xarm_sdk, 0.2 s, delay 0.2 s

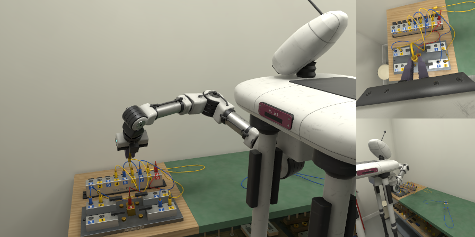R 506 496 308, 58 6 -82, 10 -100 -1, 13. Base. Camera -588 589 774, 93 -24 -29, -26 -96 -2
arm.set_servo_cartesian([505.7, 495.9, 308.5, -179.5, -35.4, 5.2])
arm.set_gripper_position(97)
base.move(0.0, 0.0, 0.0)

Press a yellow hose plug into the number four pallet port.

arm.set_servo_cartesian([494.0, 567.3, 242.7, -179.5, -39.1, -3.8])
arm.set_gripper_position(0)
base.move(0.1, 0.1, 0.0)
